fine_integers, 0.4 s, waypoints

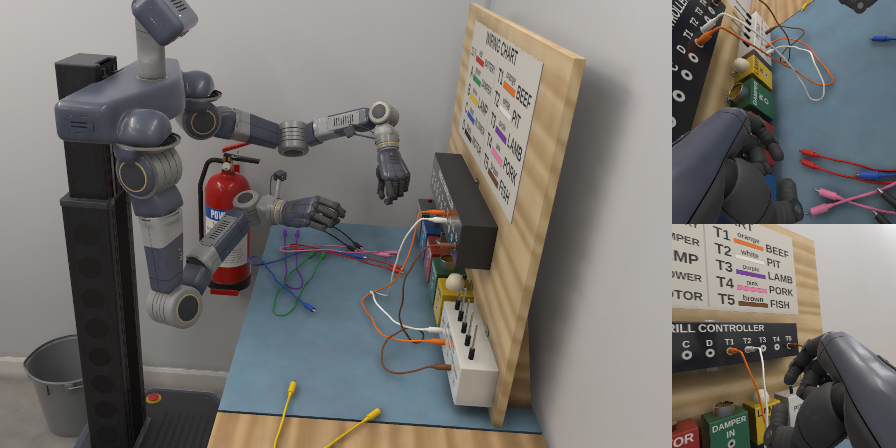R 484 -66 194, 93 3 -36, 29 -67 68, 11, tips 18 28 107, 18 66 108, 6 44 74, -10 41 66, -22 39 60. L 592 141 163, 0 -1 -100, -28 96 -1, 10, tips 18 -30 107, 17 -65 108, 6 -43 74, -10 -40 66, -22 -39 60. Base. Camera 467 -1390 786, 0 91 -41, 100 3 7
48395,-6587,19399,20796,9481,14383,1127,1793,2847,10657,1767,6559,10776,644,4389,7416,-1000,4055,6583,-2161,3904,5962,59221,14115,16296,4446,-31079,124,972,1761,-2961,10668,1745,-6528,10766,599,-4337,7380,-978,-4032,6619,-2168,-3947,5951,0,0,0

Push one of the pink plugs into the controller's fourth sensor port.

48413,-7187,19399,20752,9504,14358,1089,1788,2860,10655,1766,6565,10772,641,4388,7406,-1003,4047,6415,-2156,3907,5961,59239,13515,16296,4436,-31087,129,988,1757,-2966,10675,1743,-6553,10765,595,-4356,7411,-983,-3960,6561,-2152,-3947,5960,-134,1849,-2
